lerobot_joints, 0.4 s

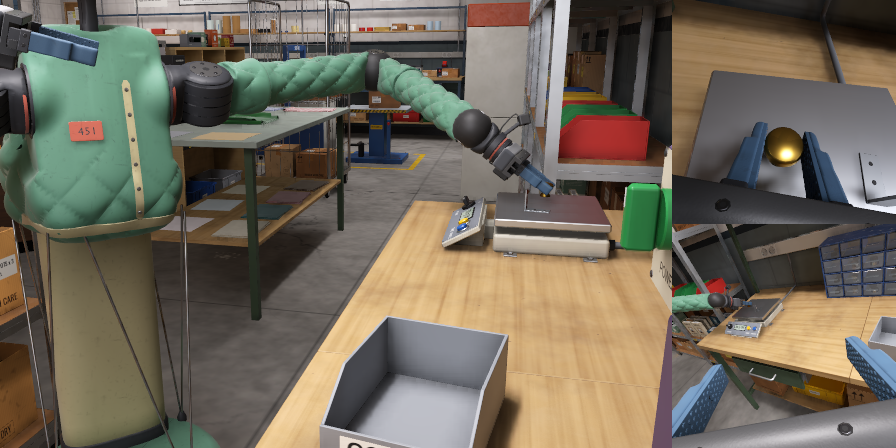R joints 58 42 -26 115 -73 65 -13, 709 -123 401, 18 94 -28, 97 -21 -8, 110. L joints 66 103 -78 113 -144 46 74, 628 823 105, 67 47 -58, 57 -82 0, 32. Torso joints 631. Camera 1616 -287 401, -84 49 -26, 50 86 -1
{"right_j1.pos": 57.8, "right_j2.pos": 42.3, "right_j3.pos": -26.0, "right_j4.pos": 115.3, "right_j5.pos": -73.3, "right_j6.pos": 64.9, "right_j7.pos": -13.1, "right_grip.pos": 100, "left_j1.pos": 65.6, "left_j2.pos": 102.8, "left_j3.pos": -78.0, "left_j4.pos": 113.1, "left_j5.pos": -143.8, "left_j6.pos": 46.4, "left_j7.pos": 73.9, "left_grip.pos": 29, "t1.pos": 630.8}

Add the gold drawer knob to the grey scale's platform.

{"right_j1.pos": 57.8, "right_j2.pos": 42.3, "right_j3.pos": -26.0, "right_j4.pos": 115.3, "right_j5.pos": -73.3, "right_j6.pos": 64.9, "right_j7.pos": -13.1, "right_grip.pos": 100, "left_j1.pos": 65.2, "left_j2.pos": 102.4, "left_j3.pos": -78.8, "left_j4.pos": 112.7, "left_j5.pos": -145.2, "left_j6.pos": 45.9, "left_j7.pos": 75.2, "left_grip.pos": 1, "t1.pos": 630.8}
